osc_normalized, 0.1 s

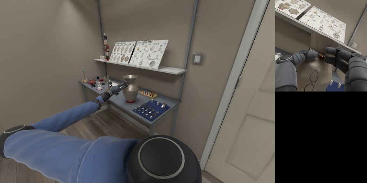R 491 -988 968, -41 -87 27, -78 49 38, 21, tips 0 -22 159, 15 20 160, -15 21 160. Base. Head -72 22. Camera 84 -94 1284, 28 -88 -39, -95 -31 0

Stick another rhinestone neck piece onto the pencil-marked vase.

[0.005, 0.004, -0.004, 0.000, 0.000, 0.000, 0.72, 0.000, 0.000, 0.000, 0.000, 0.000, 0.000, 0.000, 0.000, 0.000, 0.000, 0.000, 0.000, 0.000, 0.000]
